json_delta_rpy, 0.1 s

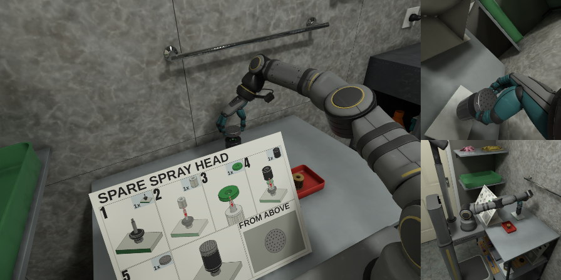R 625 33 148, 0 0 -100, 19 98 0, 46, tips 13 10 104, 18 68 105, 3 68 105. Base. Camera 4 336 575, 79 -28 -55, -40 -91 -10

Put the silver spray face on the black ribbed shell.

{"arm": {"grip": 0.38, "thumb": {"thumb_x": 0.0, "thumb_y": -3.0, "thumb_z": 1.0}, "index": {"index_x": 1.0, "index_y": 2.0, "index_z": 0.0}, "middle": {"middle_x": -1.0, "middle_y": 1.1, "middle_z": 0.0}}}
